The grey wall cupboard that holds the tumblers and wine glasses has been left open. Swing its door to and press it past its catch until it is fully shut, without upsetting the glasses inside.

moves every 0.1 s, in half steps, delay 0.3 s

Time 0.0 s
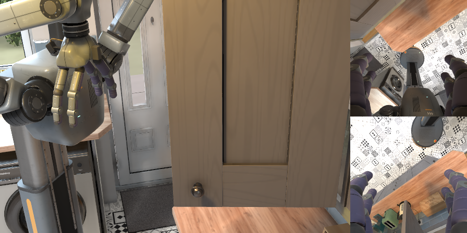C526 R442615516500600499542500591151t522413676i522587676m478587676r478413676e341582528 L517606605500600500458500409151t522588676i522412676m478412676r478588676e478572699

hold
R504500491503500497500 L500500500
R510500474508502495500
R518502453514504492500
R523506438518506487500
R530506426521508484500
R534504416523508483500
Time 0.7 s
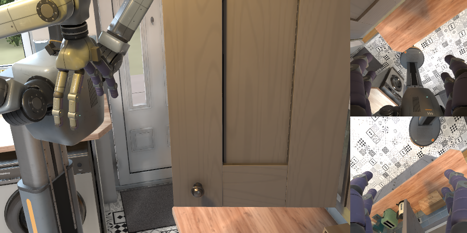C526 R444615511504600505543493590151t522413676i522587676m478587676r478413676e342584524 L517606606500600500458500409151t522588676i522412676m478412676r478588676e478572699

R538504412524508481500
R540506410524508481500
R545506410524510481500
R549506409522510481500
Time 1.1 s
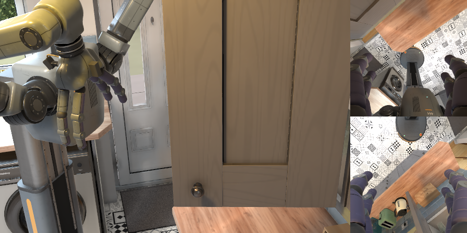C526 R452616493517596523546472584151t522413676i522587676m478587676r478413676e347589516 L517606605500600500458500409151t522588676i522412676m478412676r478588676e478572699

R553508411522508481500
R558508415524508481500e572510474
R560508424523510483500e578498485
R561504440521510484500e580494492
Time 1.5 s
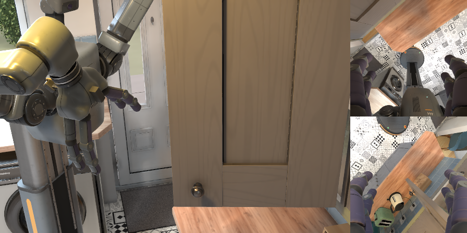C526 R462617474532587539546450574151t522413676i522587676m478587676r478413676e359594507 L517606605500600500458500409151t522588676i522412676m478412676r478588676e478572699

R565502452519508484500e577510488
R572502463520508482500e574530481
R576504473522508481500
R579508489524510481500
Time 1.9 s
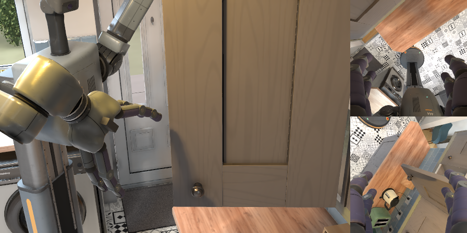C526 R476618459544574551543433561151t522413676i522587676m478587676r478413676e378595504 L517607605500600500458500409151t522588676i522412676m478412676r478588676e478572699

R581508507524510481500
R578504525525510479500
R570502541525510479500
R555502553524508481500
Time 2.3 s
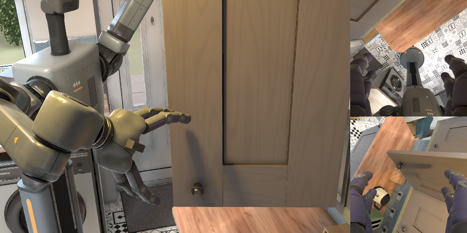C526 R493620456556558559537419545151t522413676i522587676m478587676r478413676e391603500 L518607605500600500458500409151t522588676i522412676m478412676r478588676e478572699

R540500560525508479500
R520502565526506478500
R506502570524502477500
R504500585521498478500
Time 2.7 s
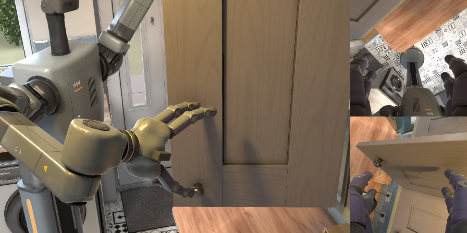C526 R506620466567538564527407527151t522413676i522587676m478587676r478413676e385606498 L518607605500600500458500409151t522588676i522412676m478412676r478588676e478572699

R506498596518498481500
R514500604515500484500
R523500605514500486500
R528500602511500487500
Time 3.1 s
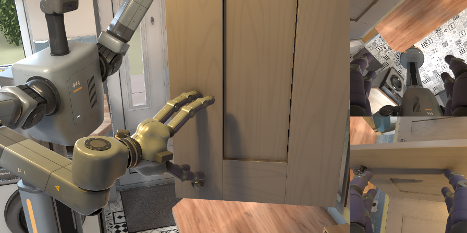C526 R508620483571516568512401511151t522413676i522587676m478587676r478413676e369612496 L517606605500600500458500409151t522588676i522412676m478412676r478588676e478572699

R532502596508500490500
R536502591507500492500
R542502586 L500500500
R546502581501500498500
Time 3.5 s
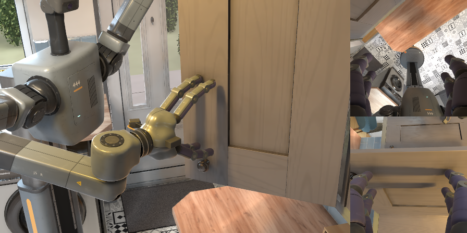C526 R514620505572503569502400502151t522413676i522587676m478587676r478413676e364618495 L517606605500600500458500409151t522588676i522412676m478412676r478588676e478572699

R551500579
R557500575500500500500
R559500569
R560502563
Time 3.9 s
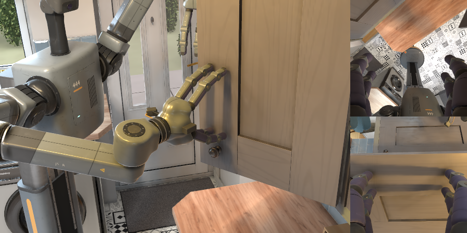C526 R524620523572500569500400500151t522412676i522588676m478587676r478413676e369615495 L517606605500600500458500409151t522588676i522412676m478412676r478588676e478572699

R560500557
R562500551
R563500547
R563500543
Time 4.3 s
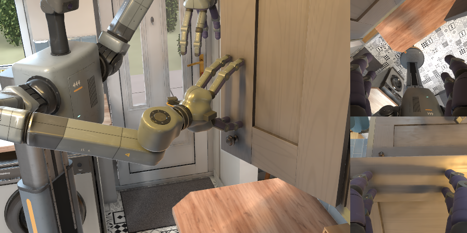C526 R537620537572500569500400500151t522412676i522588676m478588676r478413676e381609496 L518607605500600500458500409151t522588676i522412676m478412676r478588676e478572699

R561498538
R557498530
R553498524
R545500521
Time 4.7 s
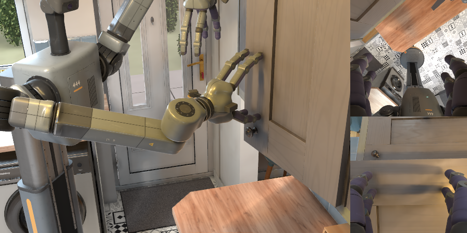C526 R550620546572500569500400500151t522412676i522588676m478588676r478413676e395606499 L518607605500600500458500409151t522588676i522412676m478412676r478588676e478572699

R540500517
R536500513
R531498509
R525500507
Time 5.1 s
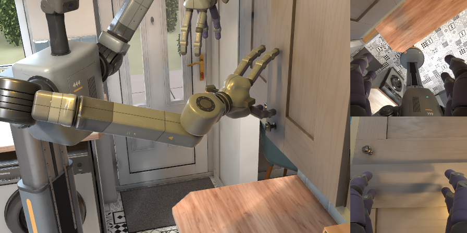C526 R561620551572500569500400500151t522412676i522588676m478588676r478413676e406605502 L518607605500600500458500409151t522588676i522412676m478412676r478588676e478572699

R519502507e518510503
R521500506
R524502505 L508502501
R524504505r500503501
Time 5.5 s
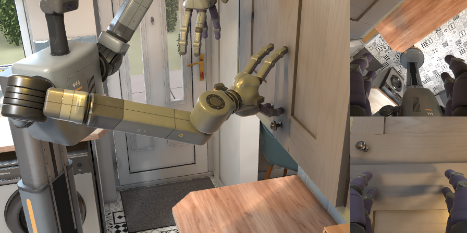C526 R565619553572500569500400500151t522412676i522588676m478588676r478411675e410606504 L516606605500600500458500409151t522588676i522412676m478412676r478588676e478572699

R525504507
Rr500504502
Rr500505502
R522506504
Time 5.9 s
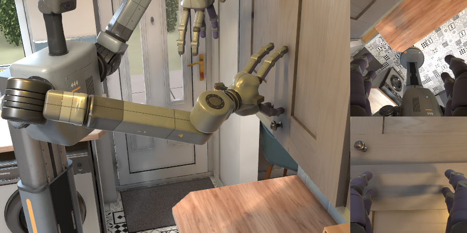C526 R565619553573499569499400500151t522412676i522588676m478588676r478410675e411607504 L516606605500600500458500409151t522588676i522412676m478412676r478588676e478572699

R510506491r500506503
R492504476m500499501r500506503
R467504456r500506502
R443500442r500501500 L499500497
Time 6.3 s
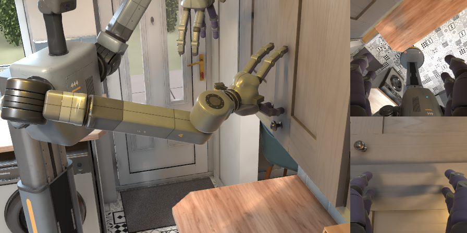C526 R565619552573500569500400500151t522412676i522588676m478589675r478411675e410607504 L516606605500600500458500409151t522588676i522412676m478412676r478588676e478572699

R427496434r500498499
R427496438
R445498454m500500499r500497499
R468500471
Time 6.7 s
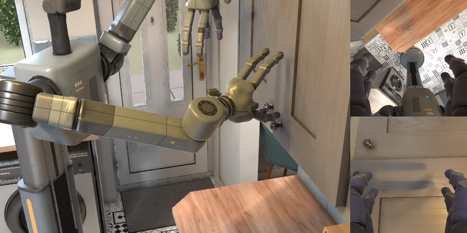C526 R556620541573500569500400500151t522413676i522588676m478587677r478415677e400607500 L518607605500600500458500409151t522588676i522412676m478412676r478588676e478572699

hold
R504502501m500501500 L507502503
hold
hold
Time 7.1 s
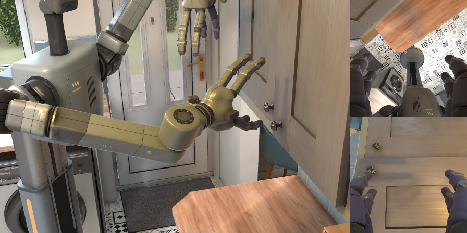C526 R547619533573500569500400500151t522412676i522588676m478587676r478413676e392608498 L517606605500600500458500409151t522588676i522412676m478412676r478588676e478572699

hold
hold
R498500499
R500500500
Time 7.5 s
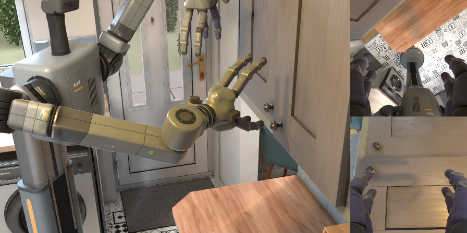C526 R547620533572500569500400500151t522413676i522588676m478588676r478412676e392608498 L517606605500600500458500409151t522588676i522412676m478412676r478588676e478572699

R500498500
hold
hold
hold
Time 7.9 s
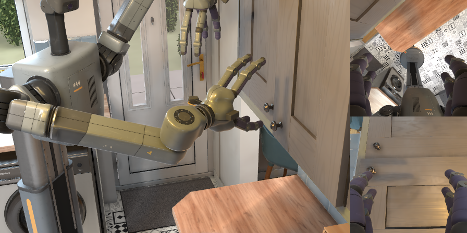C526 R547620533572500569500400500151t522413676i522588676m478588676r478412676e392608498 L518607605500600500458500409151t522588676i522412676m478412676r478588676e478572699

hold
hold
hold
hold
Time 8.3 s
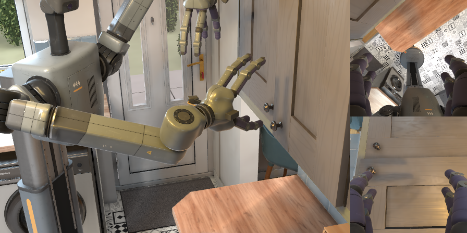C526 R546619533572500569500400500151t522413676i522588676m478588676r478412676e392608498 L517606605500600500458500409151t522588676i522412676m478412676r478588676e478572699

hold
hold
hold
hold
hold
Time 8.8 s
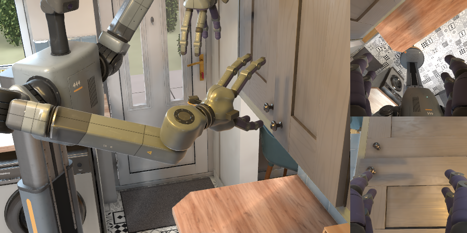C526 R547619533572500569500400500151t522413676i522588676m478588676r478412676e392608498 L517606605500600500458500409151t522588676i522412676m478412676r478588676e478572699

hold
hold
hold
hold
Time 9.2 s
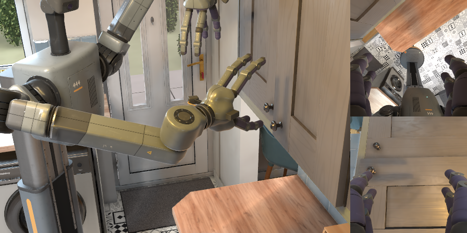C526 R547619533572500569500400500151t522413676i522588676m478588676r478412676e392608498 L518606605500600500458500409151t522588676i522412676m478412676r478588676e478572699

hold
hold
hold
hold
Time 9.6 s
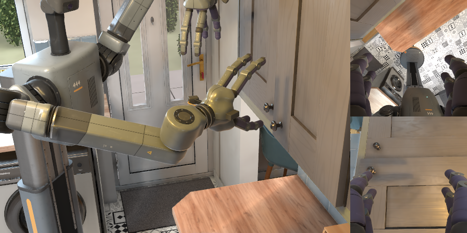C526 R547619533572500569500400500151t522413676i522588676m478588676r478412676e392608498 L518606605500600500458500409151t522588676i522412676m478412676r478588676e478572699

done
